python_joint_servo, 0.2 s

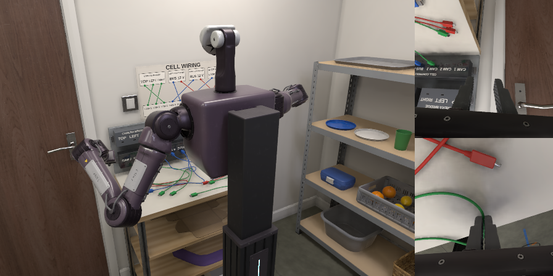R joints 86 67 -122 107 -62 -3 -33, 337 -322 30, -17 6 -98, -32 -95 0, 3. L joints -14 32 34 120 -71 -30 60, 487 367 209, 74 -18 -64, 23 97 0, 31. Torso joints 786. Base. Camera -787 538 792, 82 -45 -36, -49 -87 -2
right.servo_j([1.504, 1.168, -2.121, 1.876, -1.085, -0.052, -0.582])
right.gripper.move(0.003)
left.servo_j([-0.237, 0.565, 0.602, 2.100, -1.231, -0.520, 1.042])
left.gripper.move(0.031)
torso.move(0.786)
base.move(0.000, 0.000, 0.000)

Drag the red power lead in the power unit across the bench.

right.servo_j([1.498, 1.187, -2.122, 1.820, -1.077, -0.028, -0.634])
right.gripper.move(0.000)
left.servo_j([-0.236, 0.566, 0.599, 2.097, -1.230, -0.522, 1.041])
